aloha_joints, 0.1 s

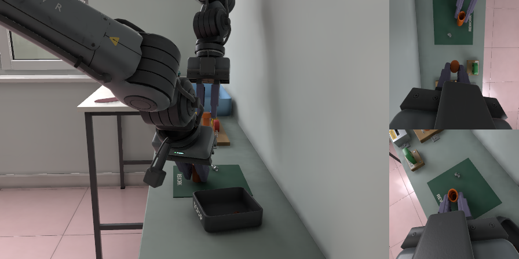R joints 3 27 -33 74 -41 -13 2, 386 -131 844, 24 59 -77, 93 -37 0, 21. L joints 47 24 -84 74 -53 -12 25, 419 35 919, -7 -40 -92, -98 18 0, 20. Torso joints 665. Base. Camera 348 -783 1110, 5 96 -27, 100 -5 0
[0.828, 0.418, -1.466, 1.295, -0.922, -0.206, 0.445, 0.22, 0.057, 0.479, -0.569, 1.285, -0.719, -0.223, 0.039, 0.23, 0.665, 0.000, 0.000, 0.000]

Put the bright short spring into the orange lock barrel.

[0.828, 0.418, -1.466, 1.295, -0.923, -0.205, 0.445, 0.00, 0.057, 0.478, -0.569, 1.284, -0.719, -0.224, 0.039, 0.42, 0.665, 0.000, 0.000, 0.000]
